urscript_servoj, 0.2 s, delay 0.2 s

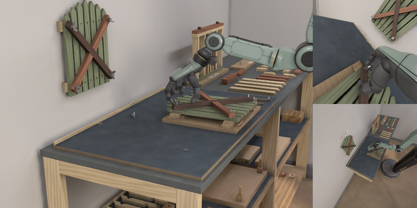R joints -9 6 98 9 -68 -15, 598 134 90, 0 0 -100, 92 40 0, 39, tips 20 16 140, 19 96 142, 8 52 89, -13 48 80. Torso joints 801. Base. Camera -33 1626 580, 43 -86 -29, -90 -44 -2
servoj([-0.1598, 0.0972, 1.7147, 0.1610, -1.1807, -0.2593])
rq_move(168)
set_thumb([0.020, 0.016, 0.140])
set_index([0.019, 0.096, 0.142])
set_middle([0.008, 0.052, 0.089])
set_ring([-0.013, 0.048, 0.080])
set_torso([0.801])
set_base([0.000, 0.000, 0.0000])

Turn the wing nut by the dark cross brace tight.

servoj([-0.0416, 0.0886, 1.7294, 0.3162, -1.2445, -0.5180])
set_thumb([0.019, 0.015, 0.140])
set_index([0.020, 0.097, 0.142])
set_middle([0.007, 0.052, 0.089])
